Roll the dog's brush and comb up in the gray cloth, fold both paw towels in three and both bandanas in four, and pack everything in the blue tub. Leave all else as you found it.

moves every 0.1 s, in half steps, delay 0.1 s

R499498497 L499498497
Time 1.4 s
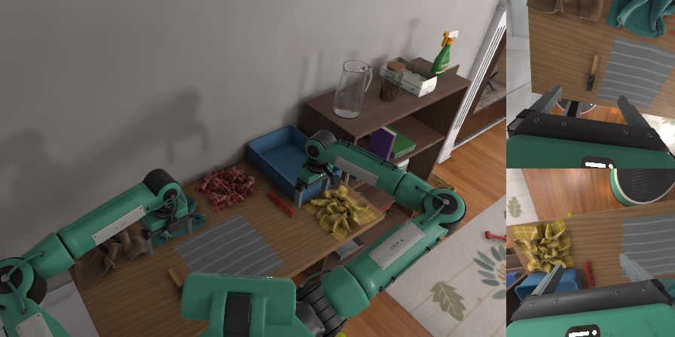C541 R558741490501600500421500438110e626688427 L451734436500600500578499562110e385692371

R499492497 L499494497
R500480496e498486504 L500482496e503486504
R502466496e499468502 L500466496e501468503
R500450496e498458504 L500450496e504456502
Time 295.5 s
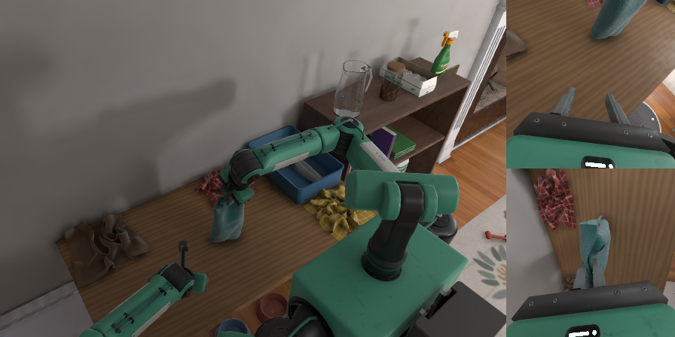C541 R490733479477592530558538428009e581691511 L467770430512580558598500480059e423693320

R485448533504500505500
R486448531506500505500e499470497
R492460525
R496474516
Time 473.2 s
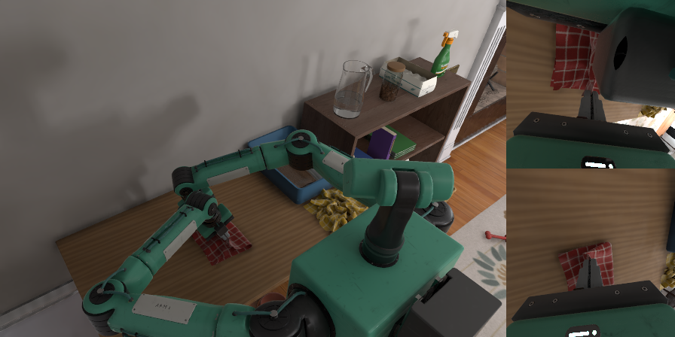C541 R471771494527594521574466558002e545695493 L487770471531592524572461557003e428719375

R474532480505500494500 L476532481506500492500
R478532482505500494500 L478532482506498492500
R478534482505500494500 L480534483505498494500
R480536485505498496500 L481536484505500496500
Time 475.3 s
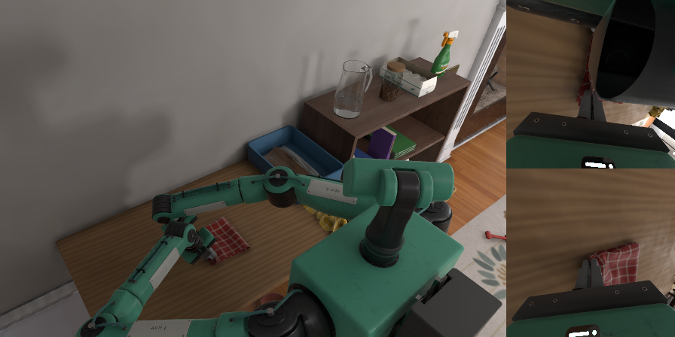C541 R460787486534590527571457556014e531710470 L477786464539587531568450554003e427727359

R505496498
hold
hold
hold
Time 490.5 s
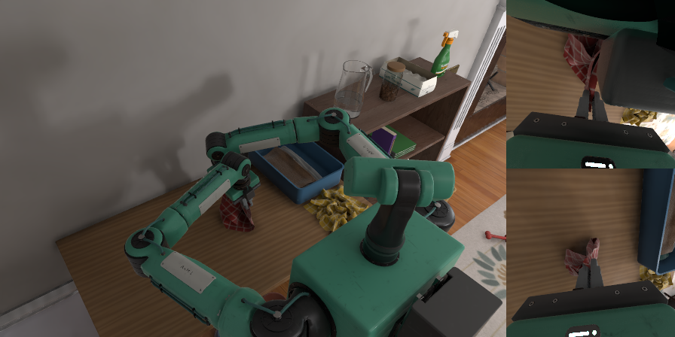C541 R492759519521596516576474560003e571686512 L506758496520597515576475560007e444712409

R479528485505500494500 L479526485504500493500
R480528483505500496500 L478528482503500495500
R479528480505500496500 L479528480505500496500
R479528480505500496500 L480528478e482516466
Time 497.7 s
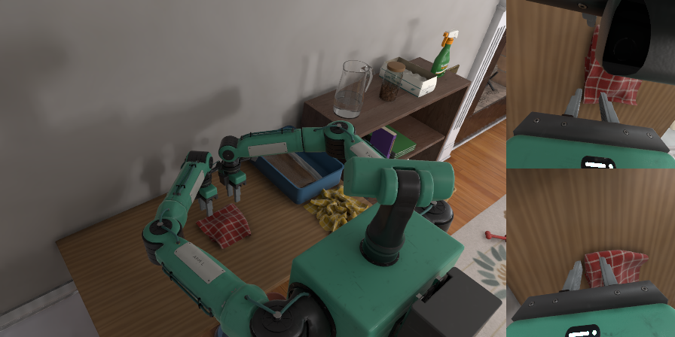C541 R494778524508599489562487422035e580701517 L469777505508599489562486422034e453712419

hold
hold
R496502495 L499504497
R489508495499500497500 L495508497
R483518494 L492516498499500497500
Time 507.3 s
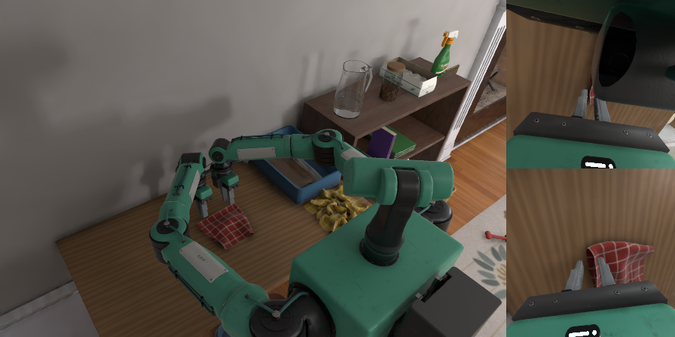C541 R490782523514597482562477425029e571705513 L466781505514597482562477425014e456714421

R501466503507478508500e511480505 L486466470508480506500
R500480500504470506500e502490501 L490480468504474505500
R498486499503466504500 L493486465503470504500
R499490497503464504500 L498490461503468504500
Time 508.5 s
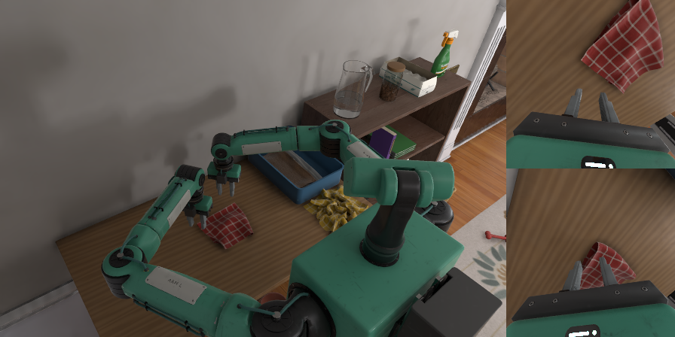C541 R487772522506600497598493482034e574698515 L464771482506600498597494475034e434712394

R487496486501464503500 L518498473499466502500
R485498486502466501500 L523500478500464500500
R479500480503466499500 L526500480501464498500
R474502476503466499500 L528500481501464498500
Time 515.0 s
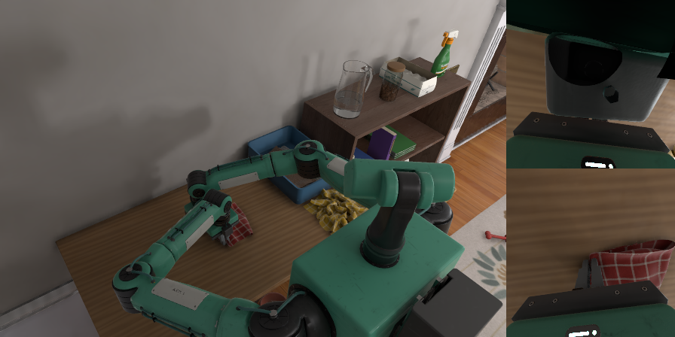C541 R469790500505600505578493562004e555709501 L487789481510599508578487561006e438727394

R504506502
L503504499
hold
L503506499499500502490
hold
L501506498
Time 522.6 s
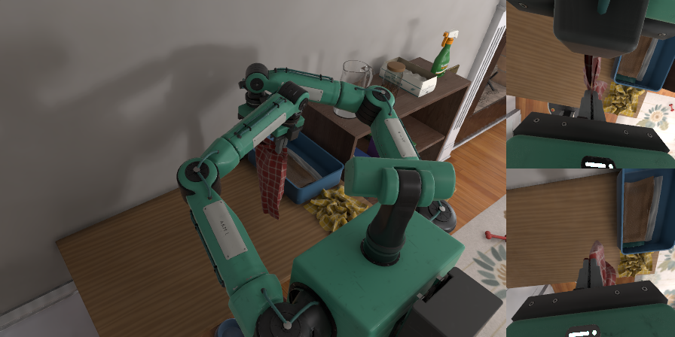C541 R511710528502600497578501562002e601670520 L529708509491599511578500562002e475674434

hold
hold
hold
hold
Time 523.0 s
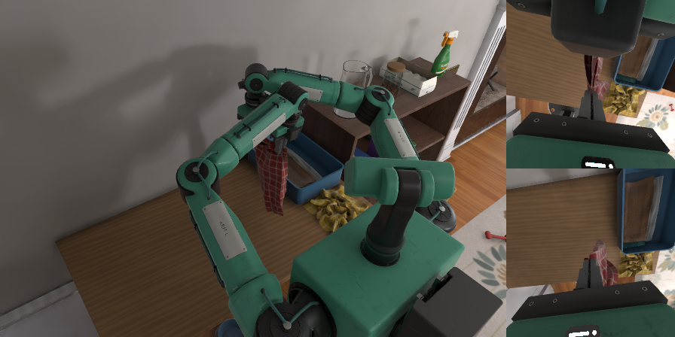C541 R511710528502600497578501562002e601670520 L529708509491599511578500562002e475674434

hold
hold
hold
hold
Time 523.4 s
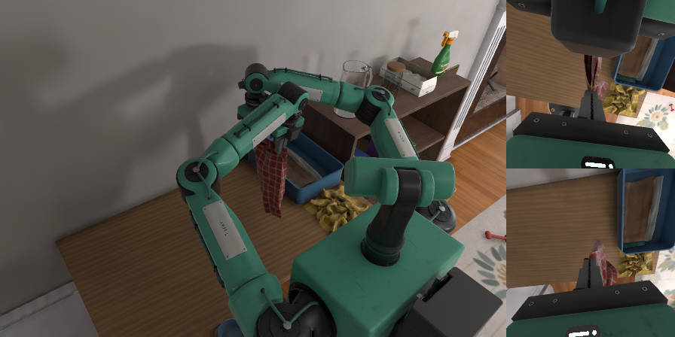C541 R511710528502600497578501562002e601670520 L529708509491599511578500562002e475674434

hold
hold
hold
hold
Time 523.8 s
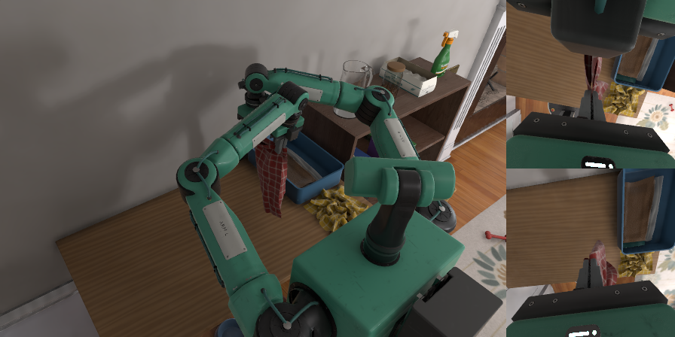C541 R511710528502600497578501562002e601670520 L529708509491599511578500562002e475674434

hold
hold
hold
hold
R501496498 L499498493498500499500
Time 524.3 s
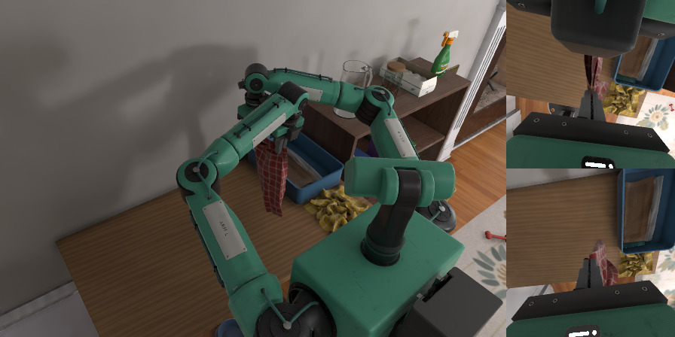C541 R511710528502600497578501562002e601670520 L529708509491599511578500562002e475674434

R500496500501500498500 L500500491
R500496500 L501500489496500498500
R500498500 L501500489
R499498502 L501500489496500498500
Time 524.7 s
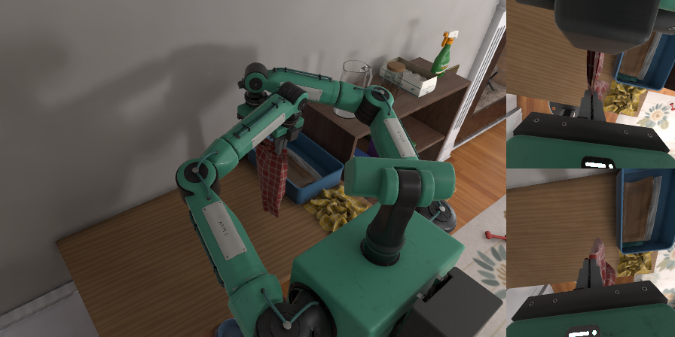C541 R511710529503600497578500562002e600670520 L529708508492599510578500562002e475675434

R499498502 L503500490
L502500492
R498498499 L502498492498502499500
hold
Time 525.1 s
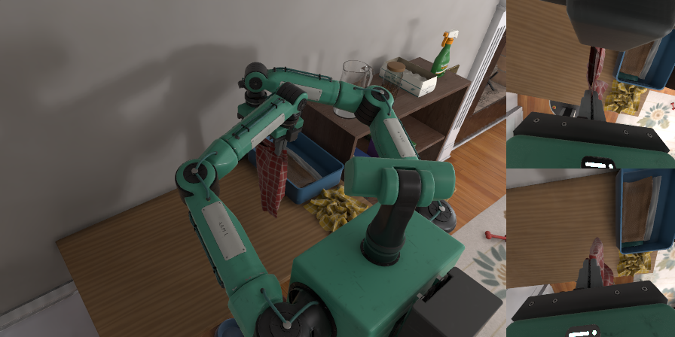C541 R511710529503600497578500562002e600670520 L529708507492599508578501562002e474675433

hold
hold
hold
hold
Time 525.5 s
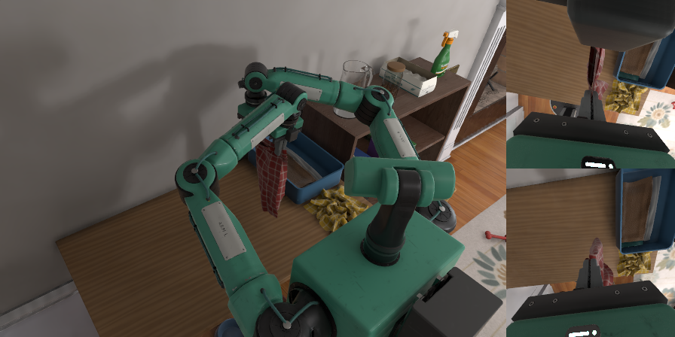C541 R511710529503600497578500562002e600670520 L529708507493599508578501562002e474675433

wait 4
R496500498 L501502494501500498500
R496504495503500499500 L499506493502500496500
R490510493506502496500 L494508490504500493500
R487512491506500496500 L490510488505500494500
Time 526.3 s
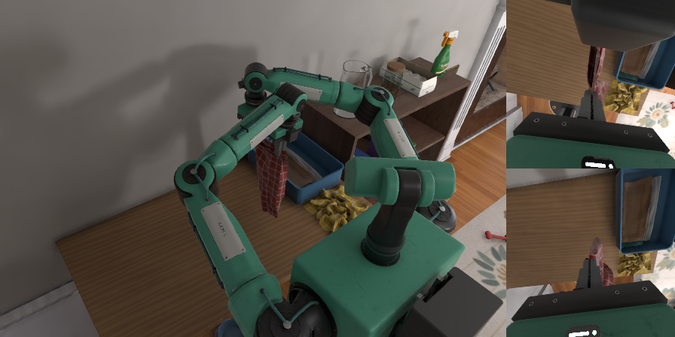C541 R511710529503600497578500562002e600670520 L529709507493599509578500562002e473676433

R483514489506500496500 L487512486505500494500
R484514487507500495500e474498493 L486512484505500494500
R480512485507500495500e469494491 L484512483506500492500
R478510482507500495500 L483510480505500491500
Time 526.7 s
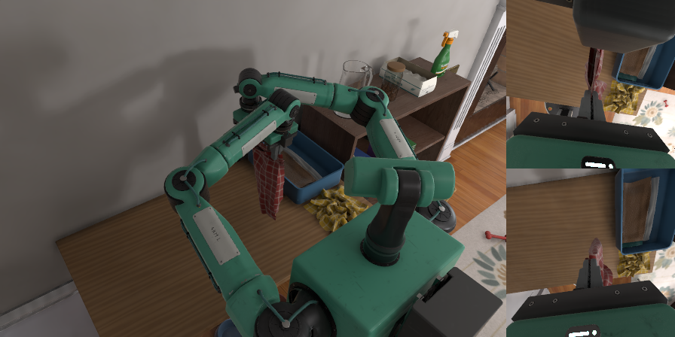C541 R508713527508600501578494562002e596670519 L526712505497599513578494562002e467679430

R476510481507500495500 L480508478505502491500
R474508480507500495500 L478510477505502491500e460514473
R474508480507500495500 L476510476505500494500e464514475
R474510480507500495500 L476508476505500494500
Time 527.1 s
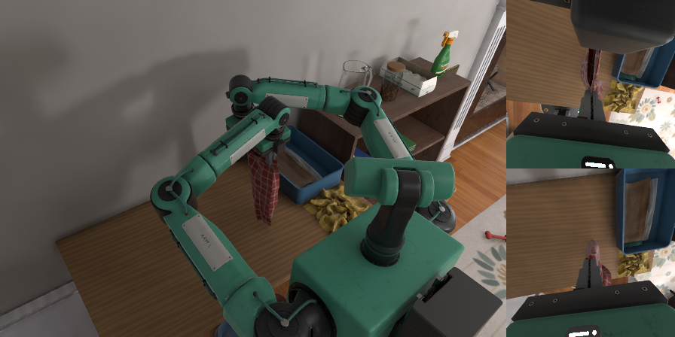C541 R504716523512599505578488561002e590669517 L521715502503598517578487561002e459683425

R473510479505500496500 L477508475503500495500
R473510479505500496500 L475510474503500495500
R471510478505500496500 L474510476503500495500
R472512476505500498500 L474510476503500495500
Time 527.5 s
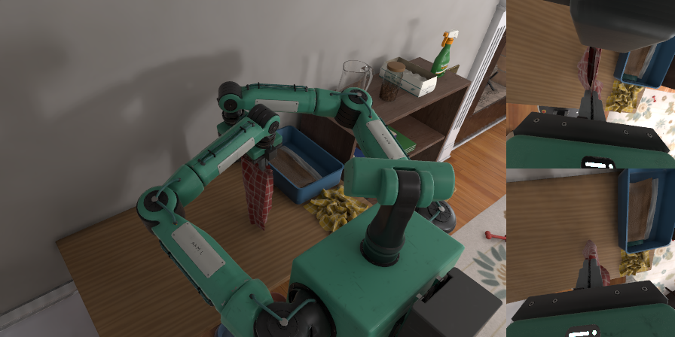C541 R498718519516598508577483561002e582669514 L516717497506598521577482561002e452686419

R472512476505500498500 L473512473
R471514478e464504483 L473514473
R469516477e464506483 L473516473501500498500
R470518476e467508485 L473518473
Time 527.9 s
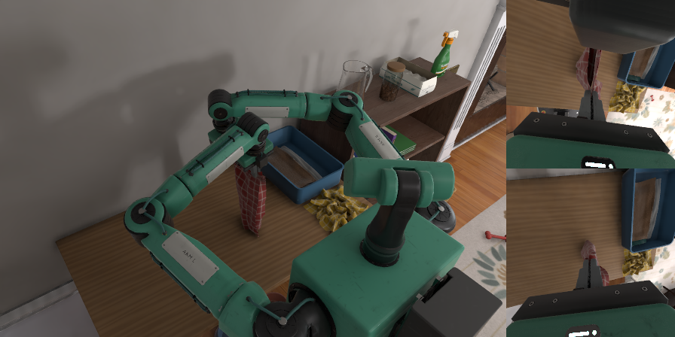C541 R493721515518598510577479560002e575670511 L510720493508597522576480561002e446690413

R471522478 L473520473
R471524478 L474524476498502499500
R471528478499500502500 L474528476497502501500
R469532477 L473532473
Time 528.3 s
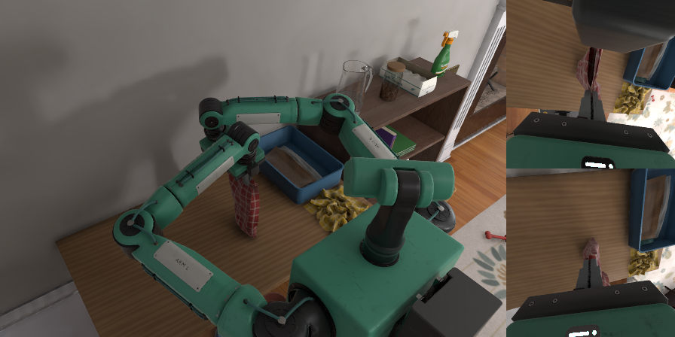C541 R486725510518598510577479560002e569672509 L504724488509597523577479561002e441694407

R469534477500500504500 L473536473497500501500
R470536476 L472538472497500501500
R471538478500500504500 L473538473496500503500e480514469
R471540478 L475538474
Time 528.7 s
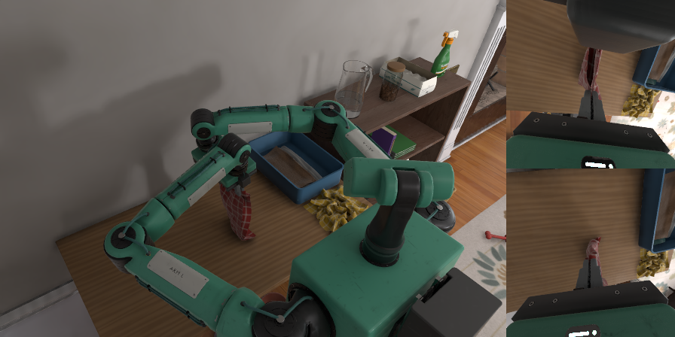C541 R480733505517598509577481560002e563676506 L498732483508597521577480561002e437698401

R474538480498500504500e472522485 L476536476498500504500
R473536482497498505500 L477536475496502503500
R473534482498500508500 L479536476495500504500
R474538480498500508500 L479538476495500504500
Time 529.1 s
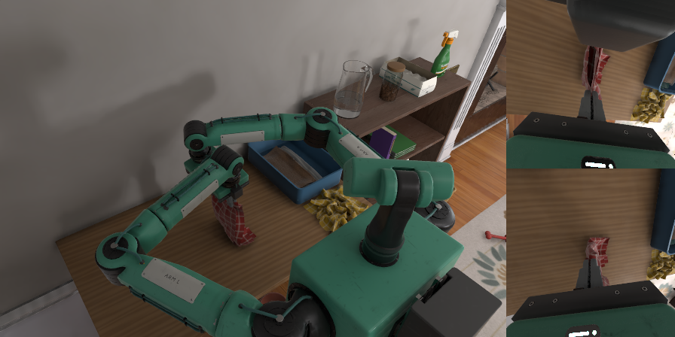C541 R474741500515599507578484561002e558681503 L492739478506598520577483561002e433700395

R475534483499500506500 L478536477495500504500
R475536483497500505500 L480536478495502504500
R475534483497500505500 L480536478495502504500
R476534485499500506500 L481534479496500503500
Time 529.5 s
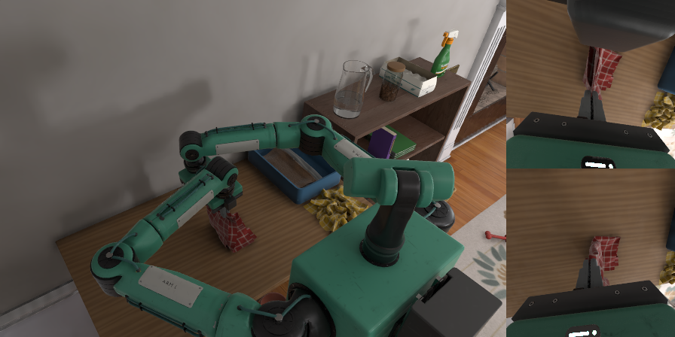C541 R469749496512599504578488561002e555686501 L487748474502599517578488562002e431704390

R483524489499500506500 L489526483496500503500
R490516493 L495516488
L501506494
R499502502501500503500 L505502496
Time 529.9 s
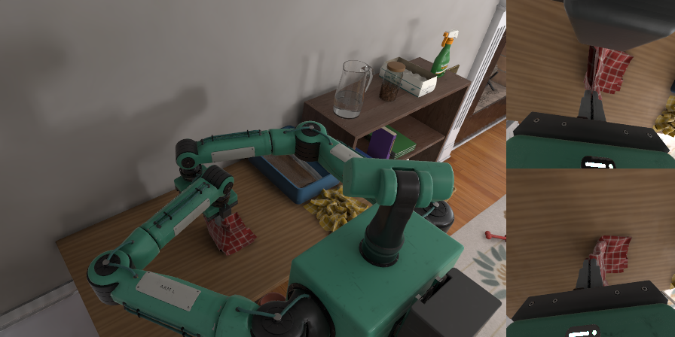C541 R465754493510599503578491561002e552690499 L483753471500599515578490562002e430706387

R501498503
hold
hold
R497502501 L501502494
R495508497502500501500 L496508491
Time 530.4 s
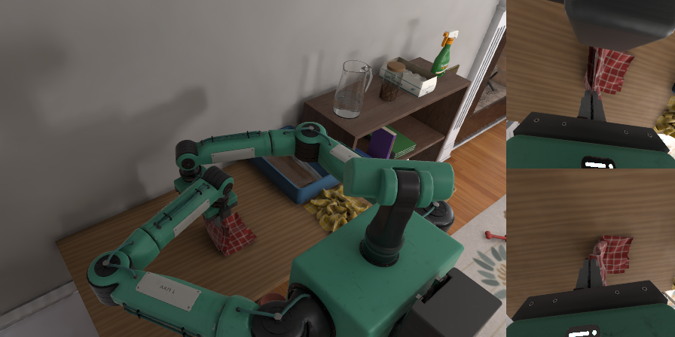C541 R465755493509600502578491561002e552691499 L483754471500599515578491562002e430706387

R490516493504500500500e481506484 L487516486501500498500
R486520488505500498500e476506476 L481520484502500496500
R483522485504498497500 L481522481502500496500
R483524485504498497500 L480522483502500496500
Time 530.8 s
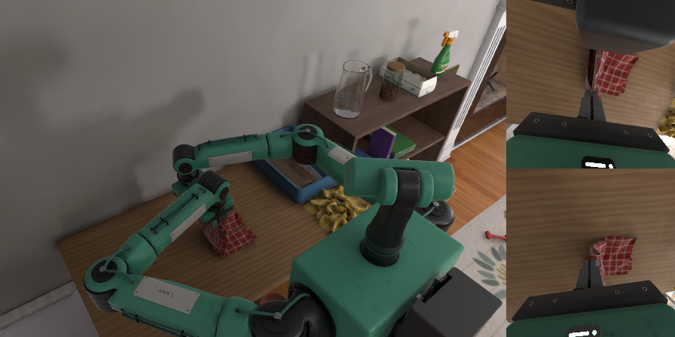C541 R463757492510599503578490561002e549691497 L480756470501599516578490562002e428708383

R485524486504500497500 L480522483
R485522486504500497500 L481522484504500497500
R487520486 L484522483
R485520486503500499500 L481522484501500498500
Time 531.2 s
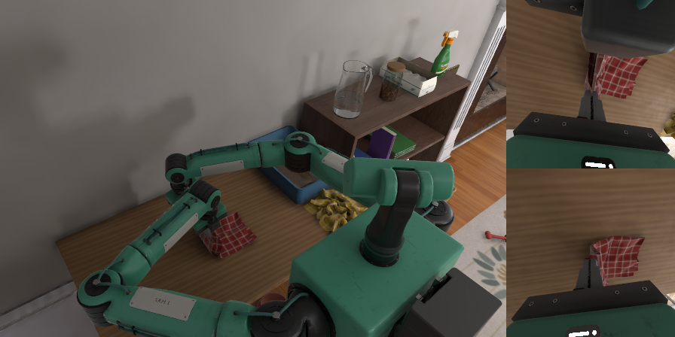C541 R459763488513599506578486561002e544695491 L475762466503598518578486562002e427711376

R486522488 L483522485
R485522486503500499500 L483520485501500498500
R485520486 L483518485
R485518486 L483520485501500498500
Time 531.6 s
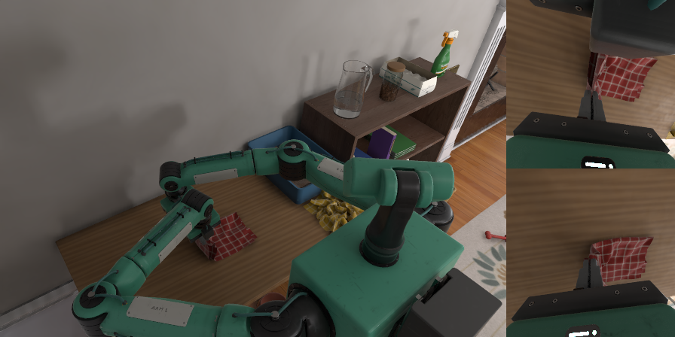C541 R455768485514599507578485561002e539698486 L471767462504598519577485562002e425713370

R486520488503500499500 L483520485501500498500
R488518489 L484518487
R489512490 L489512490
R495508493 L495508493
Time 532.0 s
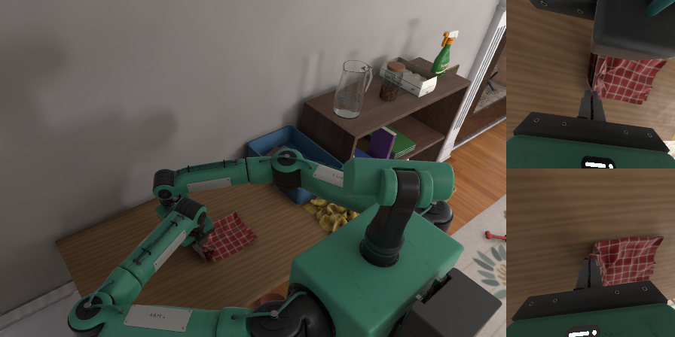C541 R451773482515598508577483561002e535702479 L467771459506598519577483561002e425715365

R500502496500500500500
hold
L503498499
R504498500
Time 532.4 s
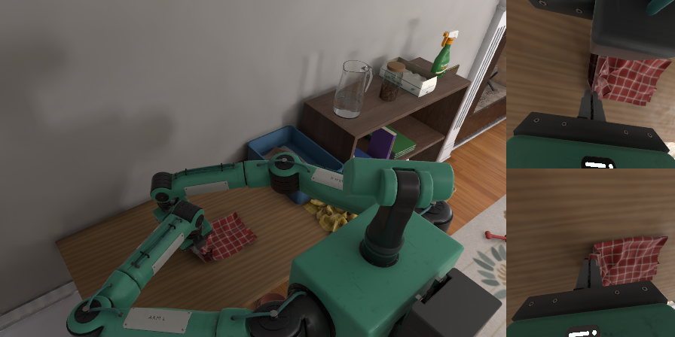C541 R450774481515598508577483561002e534703477 L466773458505598519577484561002e425716363

hold
hold
R504498500 L504498500
R507498504 L506498501
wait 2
L503498499501500498500
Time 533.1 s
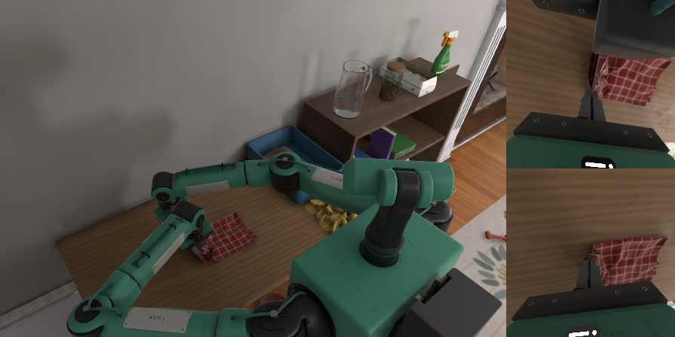C541 R451774482515598508577483561002e534703478 L466773459505598519577484561002e425716364

hold
R504498497 L501498498
R501502494 L498502495501500498500
R497506489498500504500 L492506489502500496500
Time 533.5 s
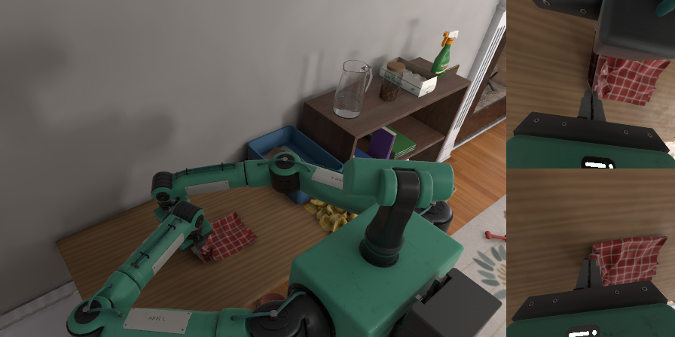C541 R451774482515598508577483561002e534703478 L466773459506598520577483561002e425716363

R491512482 L486512484503502495500e495500470
R486514479499500506500 L481514479504502493500
R485516477499500506500 L480516478505500491500
R489516478497500505500 L481516481505500491500
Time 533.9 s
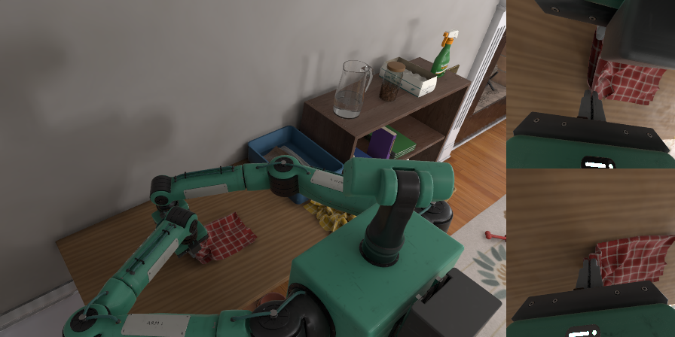C541 R448777479513599507578485561002e533705475 L463775456510597522577479560002e424716357

R489516481497500505500 L482514482505500491500
R489514483496498507500 L482514482503502490500
R488512480496498507500 L483514480503502490500
R489512481497500505500 L485512481504500493500
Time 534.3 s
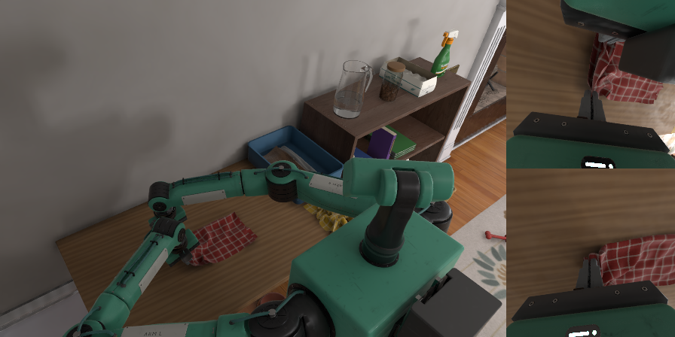C541 R445780475510599506578489561002e532707473 L459778452516596524575472560002e424718349

R489512483497500505500 L484512483504500493500
R489510486497500505500 L484510483504500493500
R489510486495500504500 L485510486504500493500
R490510484495500506500 L486510484504500493500
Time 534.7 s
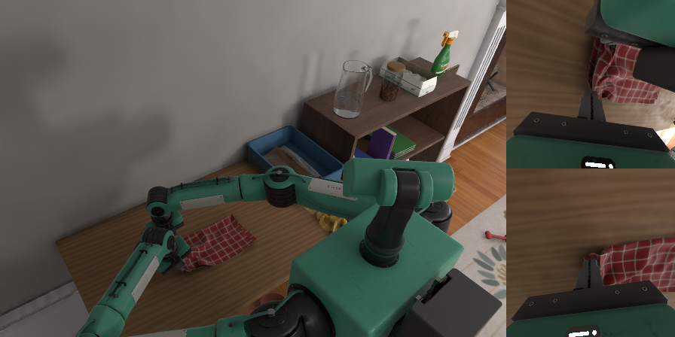C541 R442783471505600503578494562002e531710470 L454782448522594527574466558002e424719343

R490508484496500507500e493524483 L486510484504502493500
R492506489497500505500e497530480 L489508486504502493500
R496506494498500504500e497528480 L492504489503500495500
R500502496498500504500e497518487 L496502494502500496500
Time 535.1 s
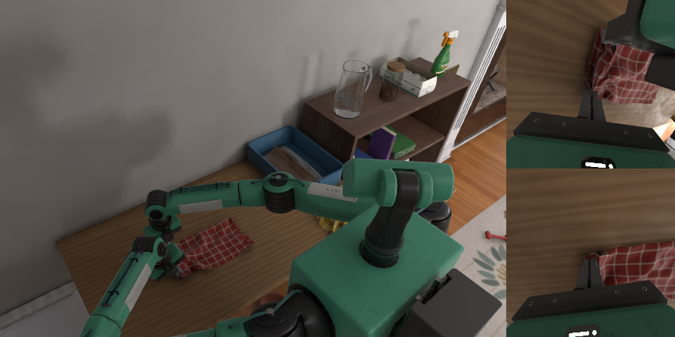C541 R439786468502600500578499562002e530714467 L451784444528592529572460557002e425720337

hold
L503498499
hold
hold
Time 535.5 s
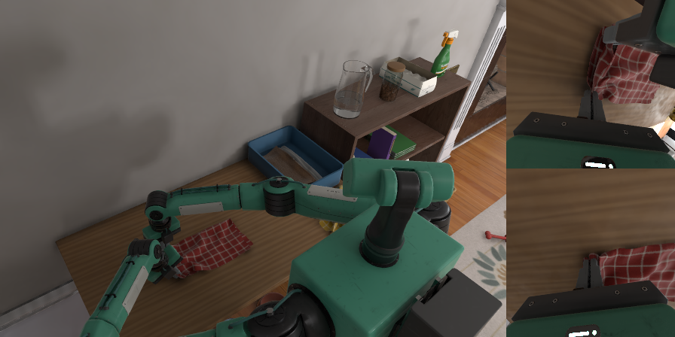C541 R438786468501600499578500562002e530716467 L450785444529591530571459556002e425719336

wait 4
R504496497500500500513 L503498499500500500513
hold
hold
hold
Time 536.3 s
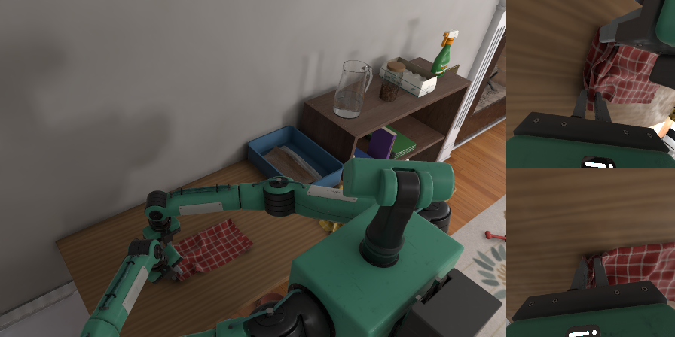C541 R438786467501600499578500562015e530716466 L450785444529591530571459556015e425719336

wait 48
R504496497499500502500 L497496496499500502500
R502492496498500504500 L491494491497500505500
R502488496495500506500 L487490486495500506500
R502482496493500510500 L486486484494500508500
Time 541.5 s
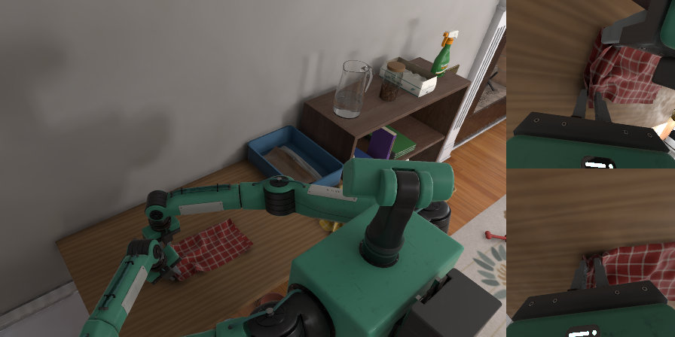C541 R438786467499600498578502562015e531716467 L449784442527592529572461557015e425719336

R504478497494500508500 L490482488492500512500
R505472498495500504507 L499476493489500512507
R507466499496500503500 L510466498486500513500
R510462503499500502504 L518460500486500515507
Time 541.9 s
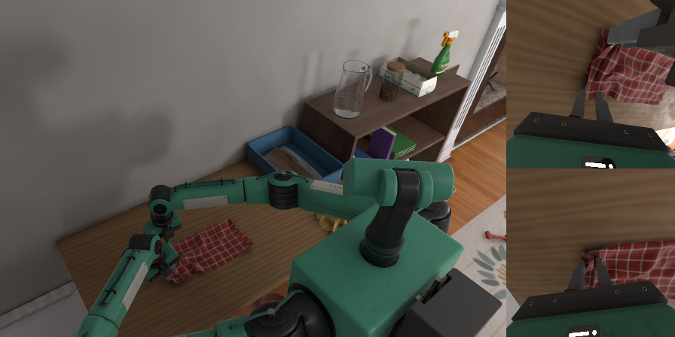C541 R438781467495600494578508562022e533716473 L447780440520595522575470559022e424717336

R514466507 L522462505486500515500e493480544
R516468508 L528466507488500514500
R520474513501502498500 L530472511490500511500
R523476516504500497500 L536478517492502507500
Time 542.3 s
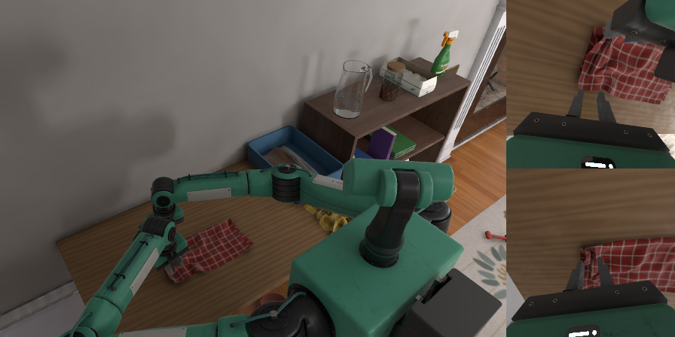C541 R440774468494600494578508562026e536713478 L452773442510599513577484562026e423713344

R531480523504500497500e518486527 L541482521494502504500
R537482528504500497506 L548484525494500504506
R543484534 L552486529493500505500
R543488534504500497500 L556488531493500505500
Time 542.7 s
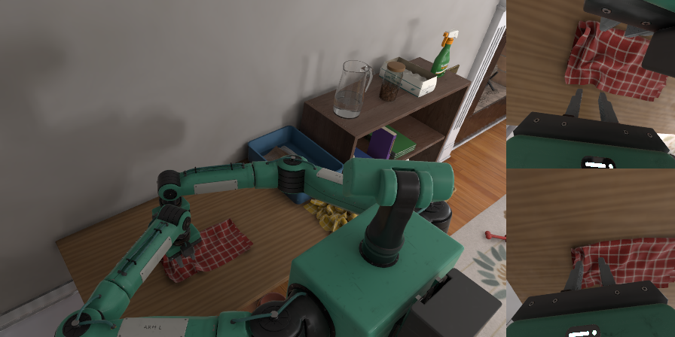C541 R445771473496600496578506562030e540710485 L459770446508599509578488562032e423712354

R535492527 L544492525494500504500
R525496517 L530496516
R512498506 L515498506
hold
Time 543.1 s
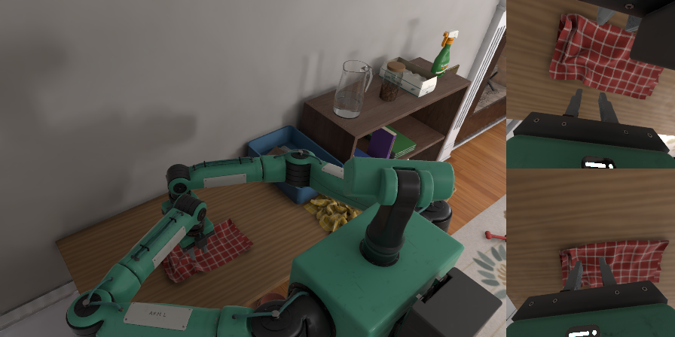C541 R452769479497600498578504562032e546710492 L468769451505600504578493562032e424713365

hold
hold
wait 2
R504498502 L502498501
hold
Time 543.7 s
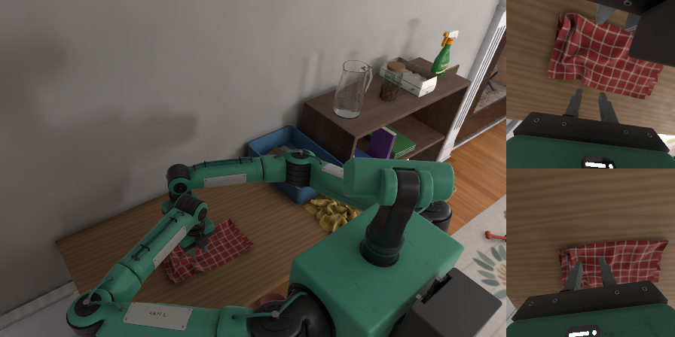C541 R452769479497600498578504562032e546710492 L468769452505600504578493562032e424713366

hold
hold
R520498506 L518498509499500502500
R537498515 L535500520498500504503
R561500527499500502500e552502547 L552502534495500504500e517500567
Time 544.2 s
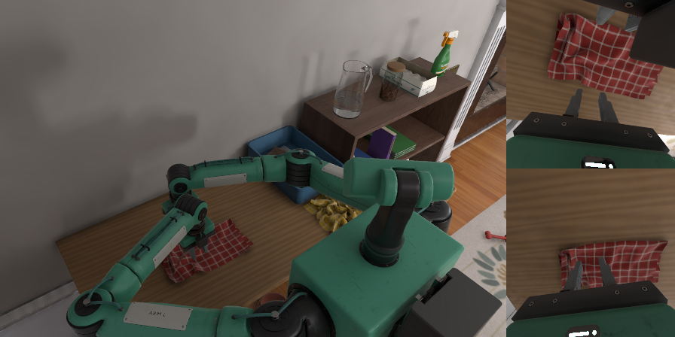C541 R453770480497600498578503562032e547710493 L469769452505600504578493562032e425713367

R575502534 L564502542495500506500
R580504537499500502500 L569504545496500507500
R575506534497500501506 L569508540496500507505
R568508530497500501500 L562510536495500506500
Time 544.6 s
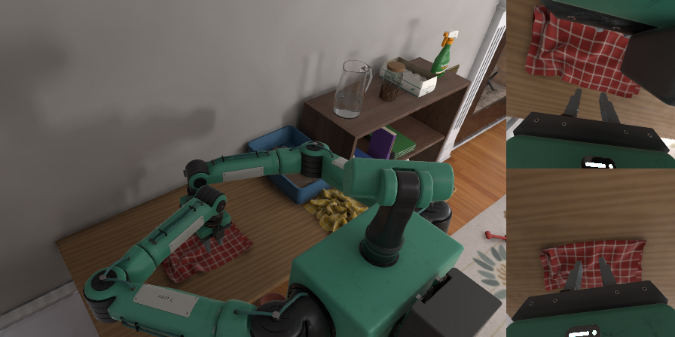C541 R467770486496600498578505562032e560711505 L481769461501600501578498562035e429713383

R563510530499500502500 L556510536495500506500
R559512530499500502500 L552512534496500507500
R554514530497500501500e552506525 L549514532496500507504e539502560
R548516529497500501500 L545516530497500505500
